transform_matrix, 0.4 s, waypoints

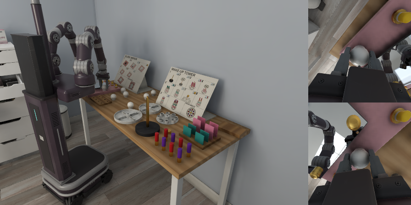R 375 4 54, 0 0 -100, 53 -85 0, 43. L 351 264 54, 0 -1 -100, 25 -97 1, 43. Base. Camera -695 -1241 600, 76 52 -40, 57 -82 1
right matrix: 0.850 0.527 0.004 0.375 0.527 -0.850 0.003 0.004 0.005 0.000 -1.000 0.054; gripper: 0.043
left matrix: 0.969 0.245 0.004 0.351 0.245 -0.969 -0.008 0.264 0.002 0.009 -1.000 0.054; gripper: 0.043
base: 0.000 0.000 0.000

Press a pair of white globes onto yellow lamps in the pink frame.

right matrix: 0.850 0.526 -0.002 0.375 0.526 -0.850 -0.001 0.005 -0.002 -0.001 -1.000 0.052; gripper: 0.034
left matrix: 0.970 0.244 0.000 0.353 0.244 -0.970 -0.008 0.265 -0.002 0.008 -1.000 0.055; gripper: 0.053
